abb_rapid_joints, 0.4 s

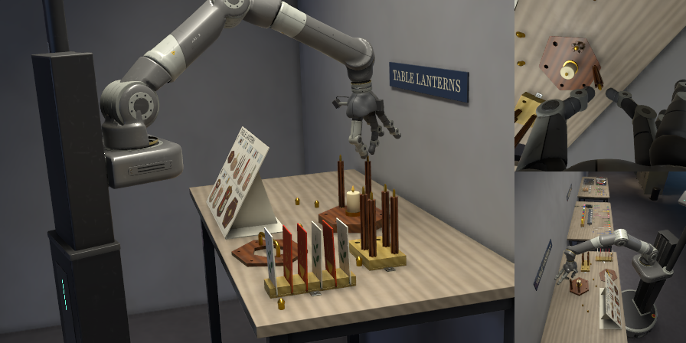R joints -7 48 -27 76 10 65 -61, 743 -98 211, 12 3 -99, 95 30 12, 18, tips 0 -22 176, 30 123 158, 0 20 178, -30 121 160. Torso joints 851. Base. Camera -483 -1592 614, 48 85 -23, 86 -50 -6
MoveAbsJ [-7.2,48.5,-26.9,76.1,10.2,64.9,-60.7], vmax, fine, tool0;
g_MoveTo 18.4;
Set_thumb [0.0,-21.6,175.7];
Set_index [30.3,123.5,158.0];
Set_middle [0.0,20.1,178.3];
Set_ring [-30.3,121.3,160.1];
Set_torso [850.7];
Set_base [0.0,0.0,0.0];

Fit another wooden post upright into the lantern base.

MoveAbsJ [-4.4,41.9,-27.9,82.6,8.8,65.3,-63.5], vmax, fine, tool0;
g_MoveTo 18.3;
Set_thumb [0.0,-22.3,175.5];
Set_index [30.3,124.2,157.1];
Set_middle [0.0,20.0,178.4];
Set_ring [-30.3,125.1,157.0];
